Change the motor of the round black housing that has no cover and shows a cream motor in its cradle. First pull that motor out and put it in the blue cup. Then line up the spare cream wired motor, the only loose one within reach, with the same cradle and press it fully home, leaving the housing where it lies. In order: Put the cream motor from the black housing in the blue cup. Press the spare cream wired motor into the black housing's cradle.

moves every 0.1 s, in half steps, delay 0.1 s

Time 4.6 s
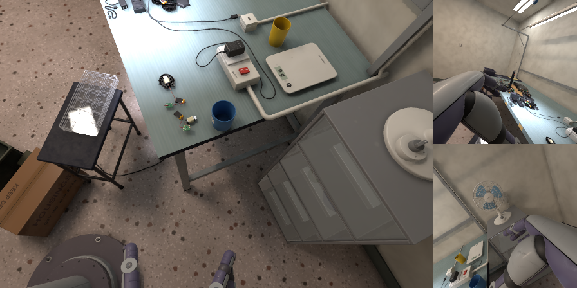C567 R495586247510543590599504488106t516488636i528615637m506616638r482616634 L385599305567551555544532416106t517512636i528385637m506384638r482384634

hold
Rm500498500
Rm500480500r501490502
Rm500458495r504459498
Rm500437476r506431479
Rm500443461r505433459
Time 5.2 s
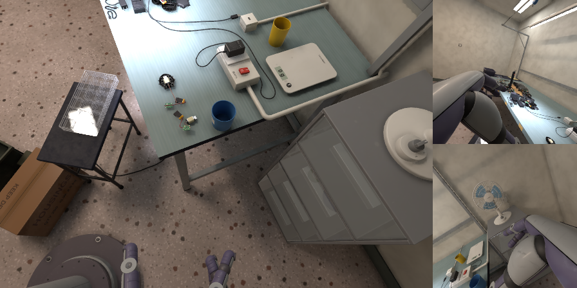C567 R495586247510543590599504488088t516488636i528615637m505571631r486572631 L385599305567551555544532416106t517512636i528385637m506384638r482384634

Rm500466468r503461465
Rr501484475
Rm500497495r500495488
Ri500499500r500498493
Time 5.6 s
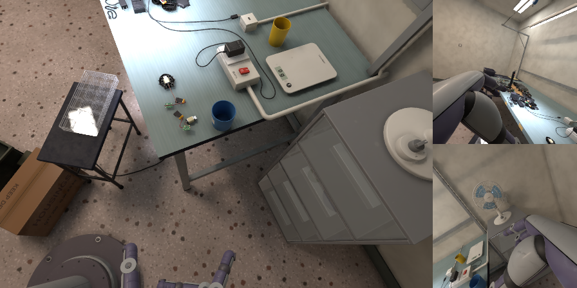C567 R495586247510543590599504488072t517488636i528615637m505537600r489531591 L385599305567551555544532416106t517512636i528385637m506384638r482384634

R499504506497498496500t500506501i499494501r500499497
R497510515492494491500t500511501i499489501
R495516525487490486500t500512501i499487501
R493520536484486481500t500512500i499489500
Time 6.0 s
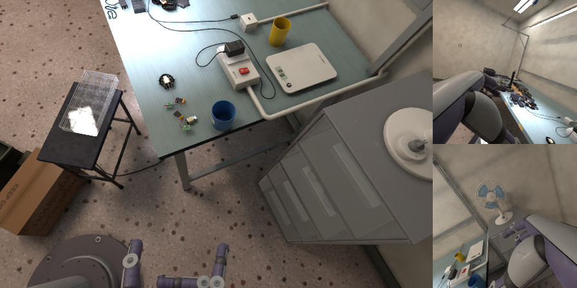C567 R494588250508548587600497492055t517498637i527604639m506537599r489531589 L385599305567551555544532416106t517512636i528385637m505384638r482384634

R493524544483484477500t500511500i499490500
R491526547483484475500t500511500i499490500
R489528549482482473500t500512500i499490500
R489528547485480474500t500511500i499490500
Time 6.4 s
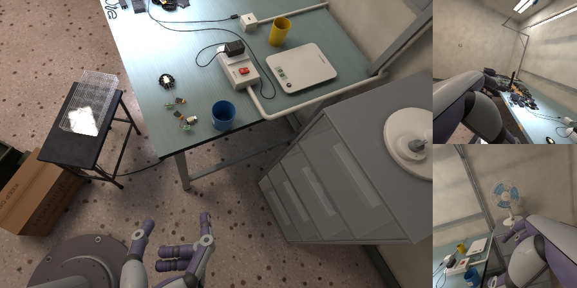C567 R492594260508558581597478507035t517512637i526591639m506537599r489531588 L385599305567551555544532416106t517512636i528385637m505384638r482384634

R491530549487478476500t500510500i499489500
R489532549487476476500t500509500i499488500
R490532553489474476500t500508500i500493500
R490532553491474477500t500499499i500496499
